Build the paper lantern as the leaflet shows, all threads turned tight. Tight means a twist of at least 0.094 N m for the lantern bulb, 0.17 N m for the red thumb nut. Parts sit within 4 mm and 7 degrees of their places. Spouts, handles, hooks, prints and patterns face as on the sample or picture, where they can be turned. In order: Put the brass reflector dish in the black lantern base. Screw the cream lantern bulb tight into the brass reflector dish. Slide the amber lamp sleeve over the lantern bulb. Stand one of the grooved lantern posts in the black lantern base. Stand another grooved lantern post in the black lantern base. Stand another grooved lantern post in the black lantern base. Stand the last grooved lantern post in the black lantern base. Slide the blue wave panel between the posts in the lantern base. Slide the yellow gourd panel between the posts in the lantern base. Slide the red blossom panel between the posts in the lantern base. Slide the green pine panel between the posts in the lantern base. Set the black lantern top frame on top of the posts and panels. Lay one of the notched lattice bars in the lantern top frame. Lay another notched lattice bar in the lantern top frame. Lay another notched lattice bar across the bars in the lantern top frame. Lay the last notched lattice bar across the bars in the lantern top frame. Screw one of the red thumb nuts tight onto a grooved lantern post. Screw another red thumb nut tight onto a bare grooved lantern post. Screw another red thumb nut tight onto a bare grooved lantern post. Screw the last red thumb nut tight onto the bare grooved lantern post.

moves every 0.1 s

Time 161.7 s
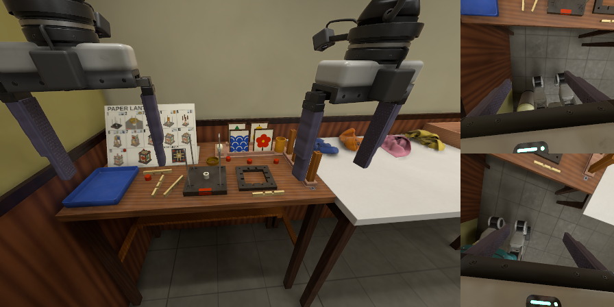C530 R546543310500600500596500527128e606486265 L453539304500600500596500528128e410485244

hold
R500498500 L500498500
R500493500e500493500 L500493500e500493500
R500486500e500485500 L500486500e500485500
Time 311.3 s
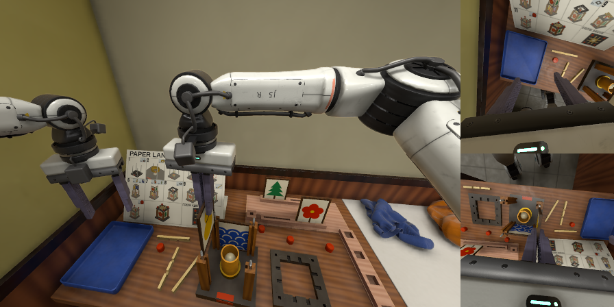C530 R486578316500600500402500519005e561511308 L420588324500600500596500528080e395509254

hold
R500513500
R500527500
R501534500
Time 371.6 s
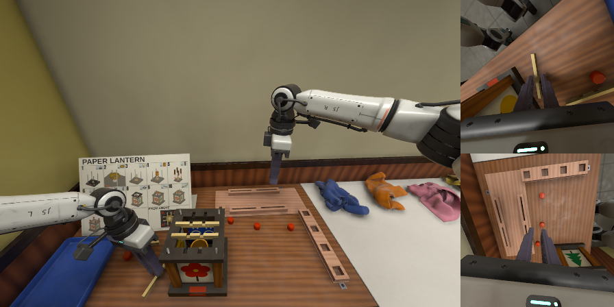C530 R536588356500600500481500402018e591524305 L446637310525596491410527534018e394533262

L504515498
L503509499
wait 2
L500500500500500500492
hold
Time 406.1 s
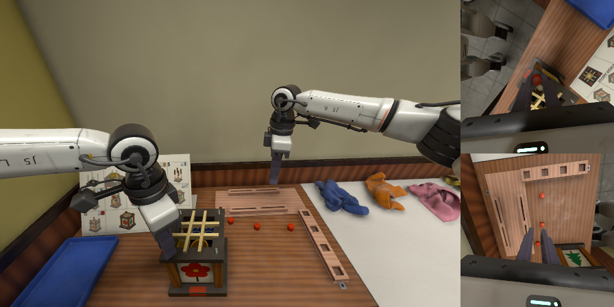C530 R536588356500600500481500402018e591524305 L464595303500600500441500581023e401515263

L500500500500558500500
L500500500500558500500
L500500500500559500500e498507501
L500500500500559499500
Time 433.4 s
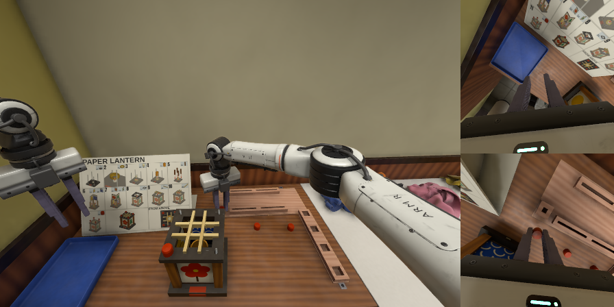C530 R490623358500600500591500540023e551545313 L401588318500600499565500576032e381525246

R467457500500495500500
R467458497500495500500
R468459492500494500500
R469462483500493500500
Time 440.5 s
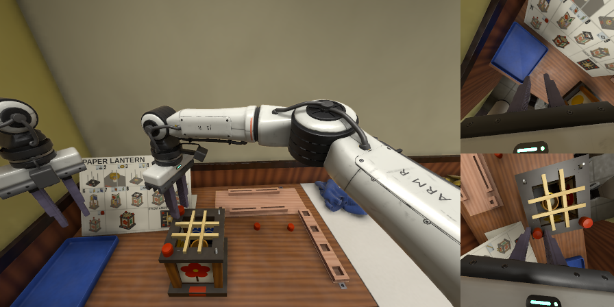C530 R463596331500600500473500404032e535524308 L401588318500600500565500576032e381525246

R500500500500445500500
R500500499500445500500
R500499500500445500500
R500500500500445500500
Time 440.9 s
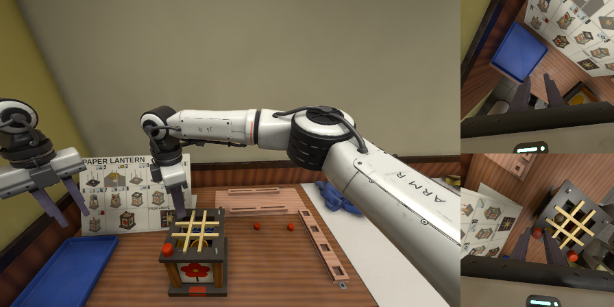C530 R463595331500600500555500416032e535526308 L401588318500600500565500576032e381525246

R500500500500445500500
R500500500500445500500e500500500
R500500500500446500500
R500499500500446500500
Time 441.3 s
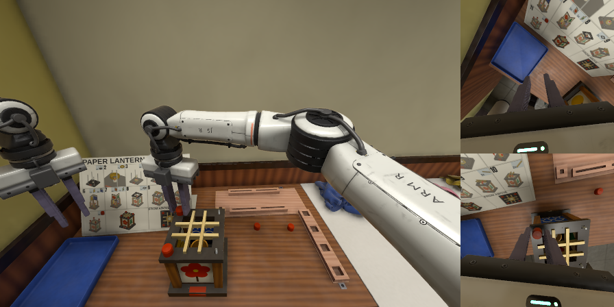C530 R463595331500600500599500485032e535527308 L401588318500600500565500576032e381525246

R500500500500445500500
R500500500500448500497
R501500500500463500500
R500500500500480500500
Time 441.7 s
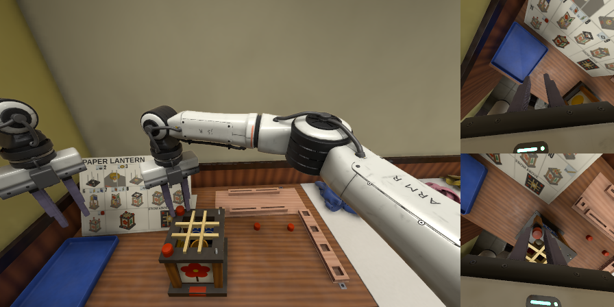C530 R464595331500600500584500555032e535529309 L401588318500600500565500576032e381525246

R500500500500491500500
R500500500500498500497
hold
R500500500500500500497
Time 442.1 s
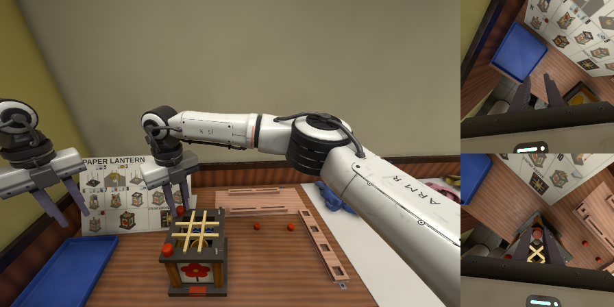C530 R464595331500600500579500561026e535529309 L401588318500600500565500576032e381525246

hold
R500500500500500500497
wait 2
R500500500500524500500
R500500500500547500500
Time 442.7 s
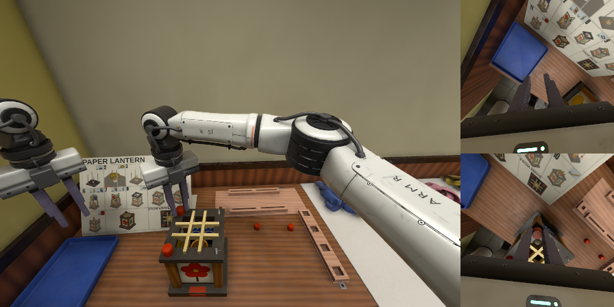C530 R463595331500600500587500549024e535529309 L401588318500600500565500576032e381525246

R500500500500554500500
R500500500500555500500
R500500500500555500500
R500500500500555500500e498494499
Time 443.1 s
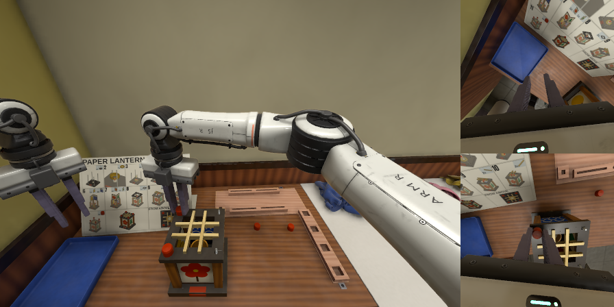C530 R463595331500600500595500468024e535528309 L401588318500600500565500576032e381525246

R500500500500555500500
R500500500500555500500
R500500500500555500500
R500500500500555500500
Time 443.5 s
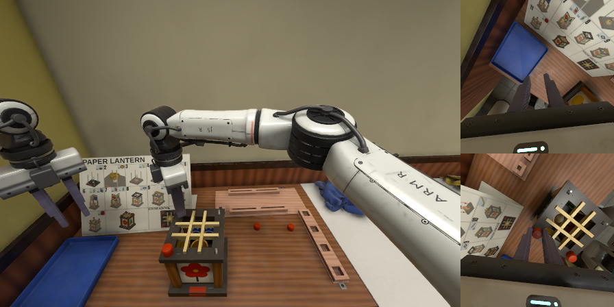C530 R463596331500600500538500408024e535526308 L401588318500600500565500576032e381525246

R500500500499554500500
R500500500499554500500
R500500500500555500500e498493498
R500500500500555500500
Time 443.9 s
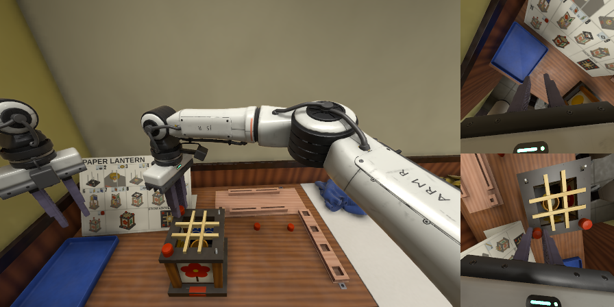C530 R463595331500600500457500410024e535524307 L401588318500600499565500576032e381525246

R500500500500555500500
R500500500500555500500
R500500500500555500500
R500500500500555499500
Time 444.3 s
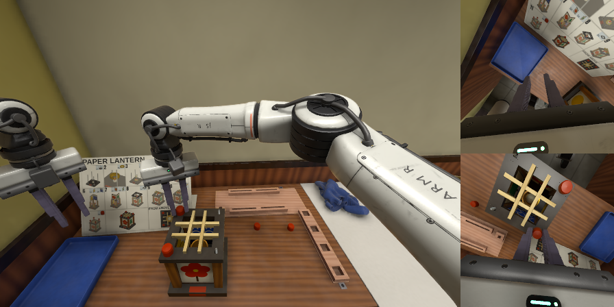C530 R463595331500600500404500473024e534521307 L401588318500600500565500576032e381525246

R500500500500555500500e496491497
R500500500500555500500
R500500500500555500500
R500500500500555500500
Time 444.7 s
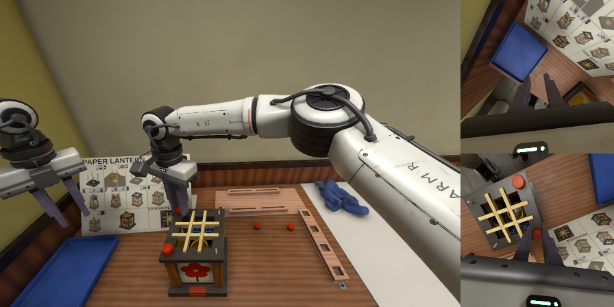C530 R463596331500600500416500554024e533518305 L401588318500600500565500576032e381525246

R500500500500555500500
R500500500500552500508
R500500500500537500500
R500500500500520499500
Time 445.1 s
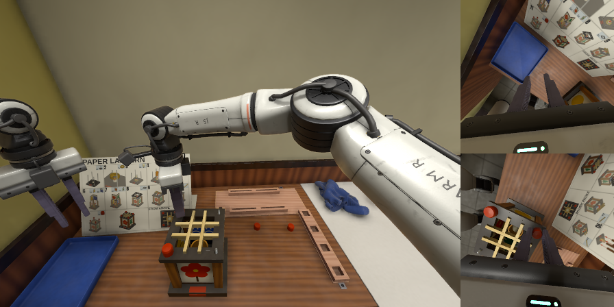C530 R463596331500600500473500596024e533515304 L401588318500600500565500576032e381525246

R500500500500508499500
R500500500500502500500
hold
hold
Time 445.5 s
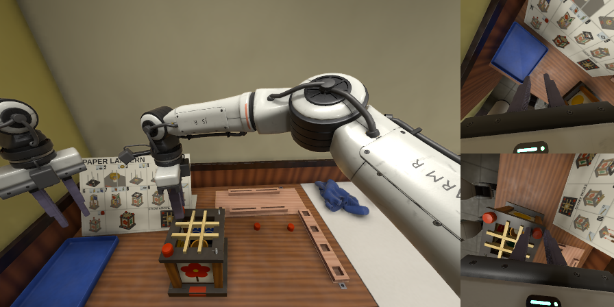C530 R463596331500600500481500598032e532515304 L401588318500600500565500576032e381525246

hold
hold
R500500501500477500500
R500500501500453500500
R500501500500446500500
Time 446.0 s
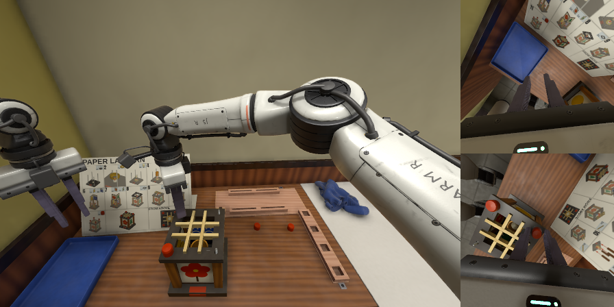C530 R463596331500600500448500585032e533517305 L401588318500600500565500576032e381525246

R500501499500445500500
R500500499500445500500
R500500500500445500500
R500500501500445500500
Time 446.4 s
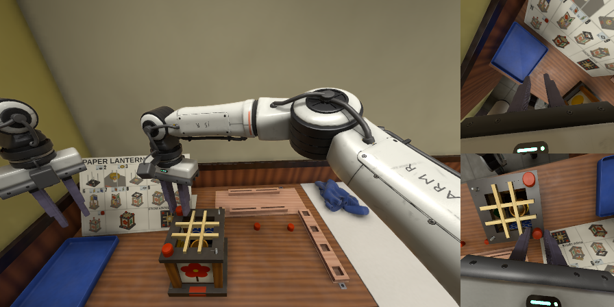C530 R463596331500600500402500517032e534520306 L401588318500600500565500576032e381525246

R500500500500445500500
R500500500500445500500
R500500500500446500500e500503501
R500500500500446500500
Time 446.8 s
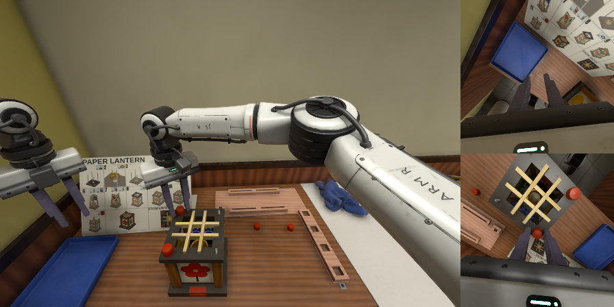C530 R463596331500600500421500438032e534522307 L401588318500600500565500576032e381525246

R500500500500445500500
R500500500500445500500
R500500500500445500500
R500500500500445500500
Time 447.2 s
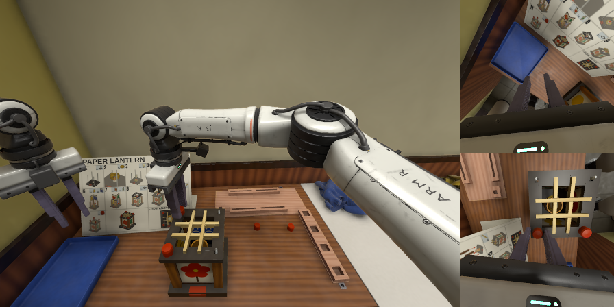C530 R463596331500600500494500400032e535525308 L401588318500600500565500576032e381525246

R500500500499445500500
R500500500500445500500
R500501500500445500500
R500500500500446500500
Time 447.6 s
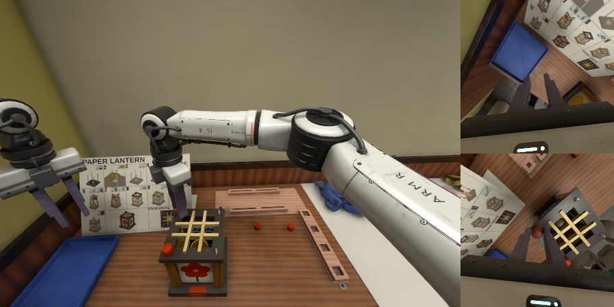C530 R463596331500600500571500430032e535527308 L401588318500600500565500576032e381525246

R500500500500446500500
R500500500500445500500
R500500500500445500500e500500500
R500500500500445500500
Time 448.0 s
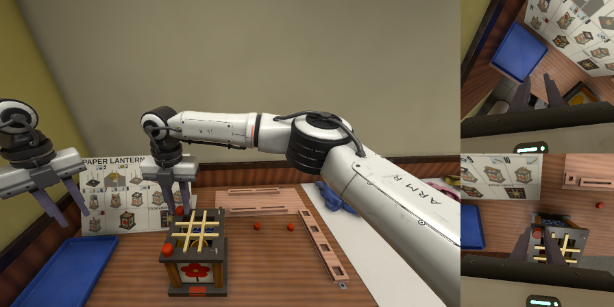C530 R463596331500600500600500506032e535528309 L401588318500600500565500576032e381525246

R500500500500448500497
R500500500500463500500
R500500500500480500500
R500500500500492500500
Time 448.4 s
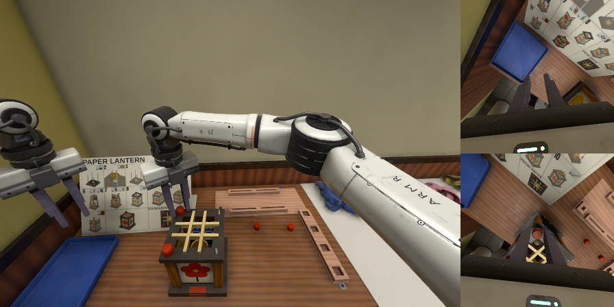C530 R463596331500600500580500559029e535529309 L401588318500600500565500576032e381525246

R500500500500498500497
hold
R500500500500500500497
hold
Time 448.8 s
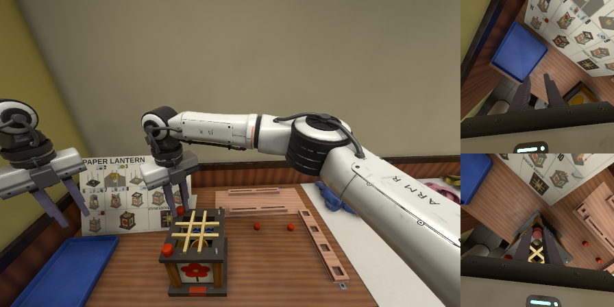C530 R463596331500600500579500561024e535529309 L401588318500600500565500576032e381525246

R500500500500500500497
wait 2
R500500500500524500500
R500500500500547499500
R500500500500554499500
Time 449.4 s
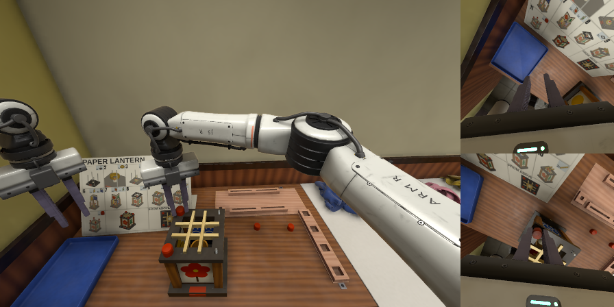C530 R463596331500600500595500530023e535529309 L401588318500600500565500576032e381525246

R500500500500555500500
R500500500500555500500
R500500500500555500500
R500500500500555500500e499494499
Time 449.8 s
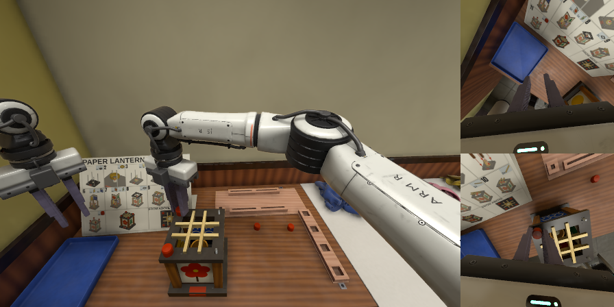C530 R463596331500600500586500448023e535528308 L401588318500600500565500576032e381525246

R500500500500555500500
R500500500500555500500
R500500500500554500500
R500500500500554500500
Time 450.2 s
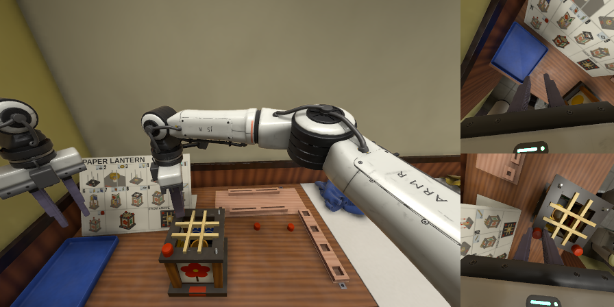C530 R464596331500600500519500402023e535525308 L401588318500600500565500576032e381525246

R500500500500555500500
R500500500500555500500
R500500500500555499500
R500500500500555499500e497493497
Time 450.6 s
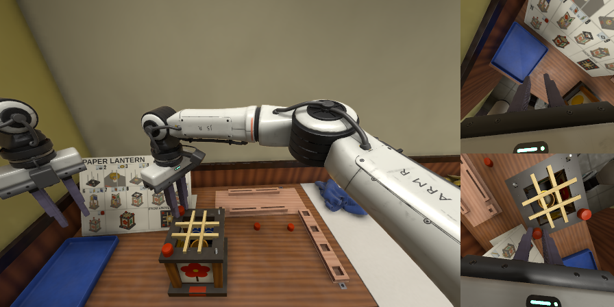C530 R463596331500600500439500421023e535524307 L401588318500600500565500576032e381525246

R500500501500555500500
R500500501500555500500
R500500501500555500500
R500500501501555500500
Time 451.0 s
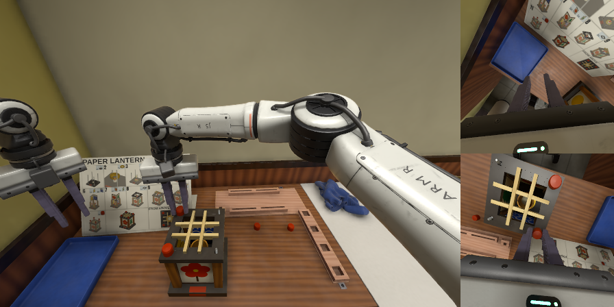C530 R463596331500600499400500494023e534521307 L401588318500600500565500576032e381525246

R500500501501555499500
R500500501500555500500e496491496
R500500501500555500500
R500500501500555500500
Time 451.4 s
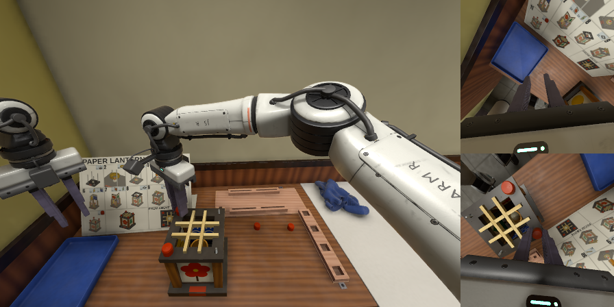C530 R463596331500600500429500570023e533517305 L401588318500600500565500576032e381525246

R500500500500552500508
R500500500500537499500
R500500500500520499500
R500500500500508500500
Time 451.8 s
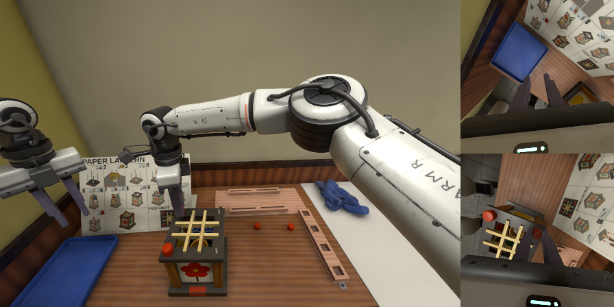C530 R463596331500600500479500598025e532515304 L401588318500600500565500576032e381525246

hold
R500500500500500500500
hold
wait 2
R500500500500477500500
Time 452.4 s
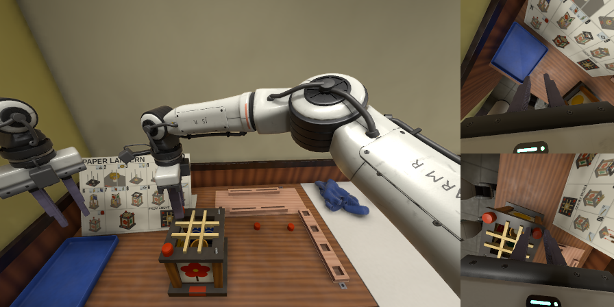C530 R463596331500600500480500598031e532515304 L401588318500600500565500576032e381525246

R501500500500453500500
R501501500500446500500
R500501500500445500500
R500500500500445500500
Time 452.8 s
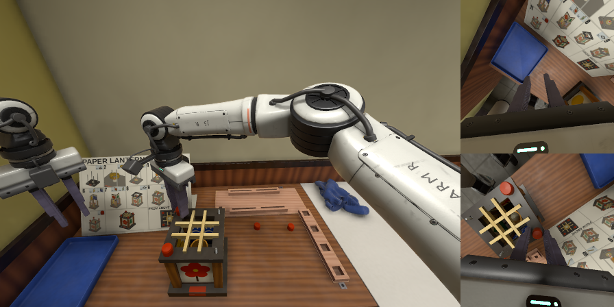C530 R463596331500600500417500556031e533518305 L401588318500600500565500576032e381525246

R500500500500445500500
R500500500500445500500
R500500500500446500500
R500500500500446501500
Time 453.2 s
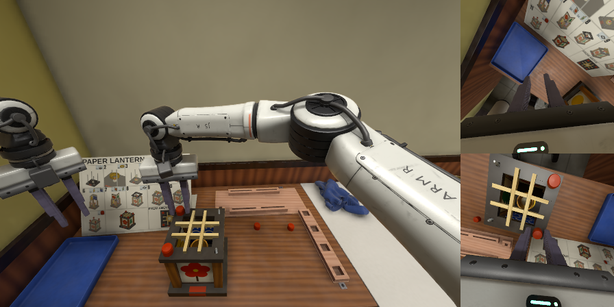C530 R464596331500600500403500476031e534522307 L401588318500600500565500576032e381525246

R500500500500445500500
R500500500500445500500e500502501
R499500500500445500500
R500500500500445500500
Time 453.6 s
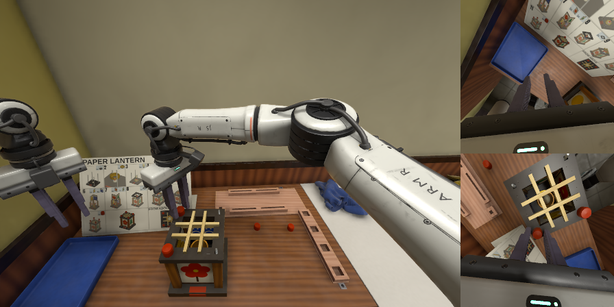C530 R464596331500600500454500411031e535524307 L401588318500600500565500576032e381525246

R500500500500445500500
R500500500500445500500
R500500500500445500500
R500500500500445500500
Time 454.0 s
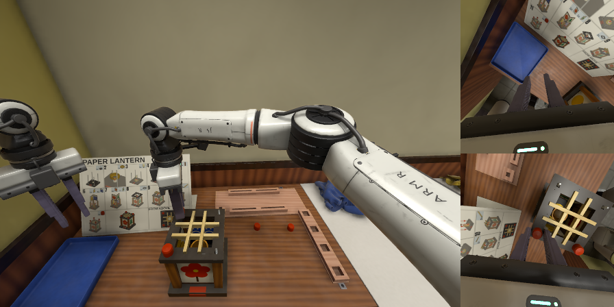C530 R463596331500600500536500407031e535526308 L401588318500600500565500576032e381525246

R500500500500446500500
R500501500500446500500
R500500500499445500500
R501500500500445500500
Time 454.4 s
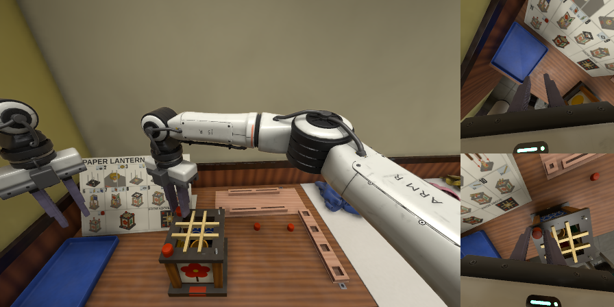C530 R464596331500600500594500465031e535528309 L401588318500600500565500576032e381525246

R500500500500445500500
R500500500500445500500
R500500500500448500497
R500500500500463500500
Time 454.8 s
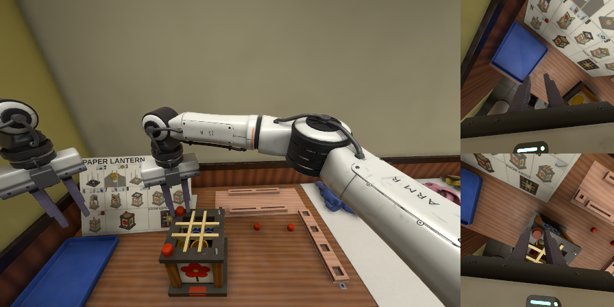C530 R464596331500600500589500545031e536530309 L401588318500600500565500576032e381525246

R500500500500480500500
R500500500500492500497
hold
R500500500500500500497
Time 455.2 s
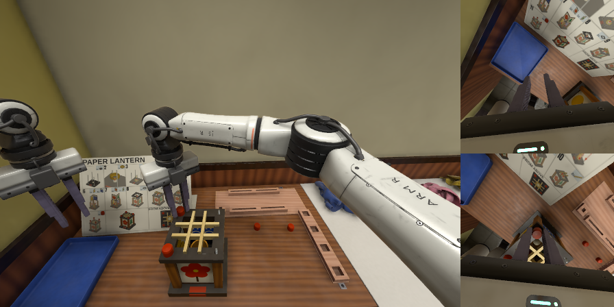C530 R464596331500600500579501561025e536530309 L401588318500600500565500576032e381525246

hold
R500500500501500500497
hold
hold
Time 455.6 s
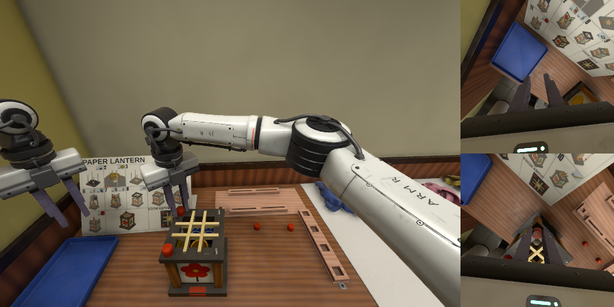C530 R463596331500600500579500561024e536530309 L401588318500600500565500576032e381525246

R500500500500524499500
R500500500499547500500e498495499
R500500500500554500500
R500500500500555500500
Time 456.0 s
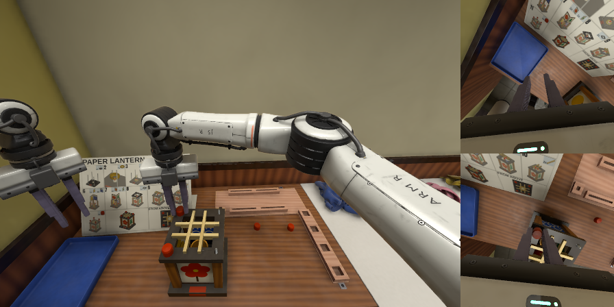C530 R463596331500600500600500509024e535528309 L401588318500600499565500576032e381525246

R500500500500555500500
R500500500500555500500
R500500500500555500500
R500500500500555500500
